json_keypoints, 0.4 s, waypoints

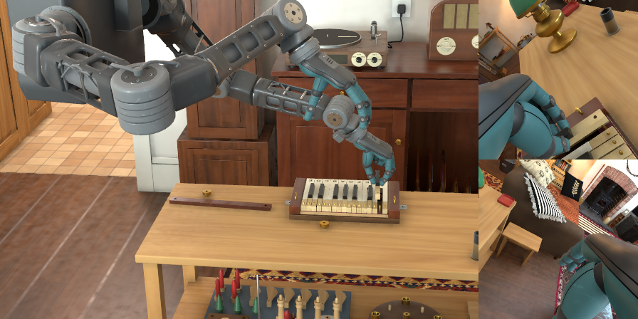R 587 -60 465, 0 0 -100, 100 0 0, 96, tips 15 -12 123, 21 106 124, 4 106 125, -13 107 122. L 579 457 100, 1 6 -100, -98 -18 -2, 7, tips 15 -35 125, 24 -57 125, 6 -57 125, -10 -43 56. Base. Camera 947 -1532 1019, -33 86 -39, 94 35 -4
{"right": {"points": [587.0, -60.2, 585.2, 529.2, -60.2, 465.2, 645.2, -60.2, 465.3], "thumb": [15.0, -12.0, 123.1], "index": [21.1, 105.7, 124.2], "middle": [4.0, 106.3, 125.3], "ring": [-12.5, 106.7, 121.6]}, "left": {"points": [577.5, 449.0, 219.8, 566.0, 454.3, 99.8, 592.2, 459.0, 100.4], "thumb": [14.6, -35.2, 124.8], "index": [23.5, -57.2, 125.3], "middle": [6.4, -56.6, 125.4], "ring": [-10.0, -43.2, 56.1]}, "base": [0.0, 0.0, 0.000]}

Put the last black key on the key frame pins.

{"right": {"points": [586.8, -60.4, 585.1, 528.8, -60.4, 465.1, 644.8, -60.5, 465.1]}, "left": {"points": [583.2, 452.7, 204.8, 575.5, 459.1, 84.8, 595.2, 462.6, 85.4], "thumb": [14.8, -47.2, 121.3], "index": [22.5, -53.1, 124.2], "middle": [5.5, -48.6, 121.4], "ring": [-10.0, -43.3, 56.1]}, "base": [-0.2, 0.0, 0.000]}
